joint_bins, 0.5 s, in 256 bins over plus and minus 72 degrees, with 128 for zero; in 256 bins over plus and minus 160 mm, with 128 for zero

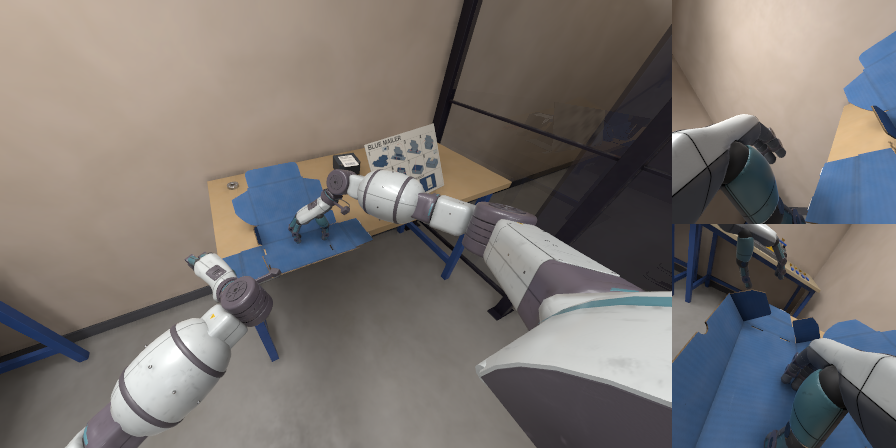R joints 64 44 -64 78 94 -58 -50, 739 -222 23, 1 0 -100, 34 94 1, 75, tips 21 10 153, 30 106 155, 6 106 155. L joints 40 28 -60 114 -31 -100 83, 650 111 77, 51 25 -82, -70 -45 -56, 86, tips 21 -5 153, 30 -111 155, 6 -111 154. Torso joints 557. Base. Head -25 42. Camera 115 -33 665, 68 -31 -67, -42 -91 0

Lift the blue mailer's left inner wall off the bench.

128 128 128 128 128 128 128 166 128 128 128 128 128 128 127 128 127 128 126 127 113 128 141 136 185 128 128 128 128 128 128 128 128 128 128 128 128 128 128 128
